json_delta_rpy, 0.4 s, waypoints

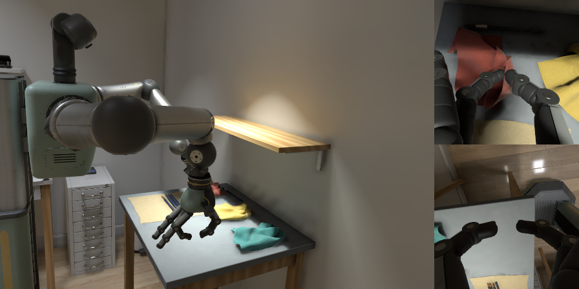R 359 -393 130, -1 -1 -100, -100 0 1, 22, tips 0 -20 129, 23 102 129, 0 19 130, -23 102 129. L 624 123 85, 67 4 -74, 7 -100 0, 0, tips 0 6 146, 23 -86 142, 0 -9 148, -23 -88 141. Base. Camera 72 -1086 560, 42 88 -22, 91 -42 7

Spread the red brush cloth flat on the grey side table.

{"right": {"position": {"x": 0.1, "y": 0.2, "z": 0.1}, "grip": 0.18, "thumb": {"thumb_x": 0.0, "thumb_y": -0.6, "thumb_z": 0.5}, "index": {"index_x": 0.0, "index_y": 0.1, "index_z": -0.1}, "middle": {"middle_x": 0.0, "middle_y": 0.1, "middle_z": -0.1}, "ring": {"ring_x": 0.0, "ring_y": 0.1, "ring_z": -0.1}}, "left": {"position": {"x": -13.4, "y": -2.2, "z": 15.7}, "rotation": {"roll": 0.1, "pitch": -0.4, "yaw": -0.5}, "thumb": {"thumb_x": 0.0, "thumb_y": -27.7, "thumb_z": -17.2}, "index": {"index_x": 0.0, "index_y": -3.1, "index_z": -2.1}, "middle": {"middle_x": 0.0, "middle_y": 40.6, "middle_z": -28.7}, "ring": {"ring_x": 0.0, "ring_y": -1.2, "ring_z": -0.5}}, "base": {"forward": 0.0, "left": -0.1, "turn_left": 0.0}}
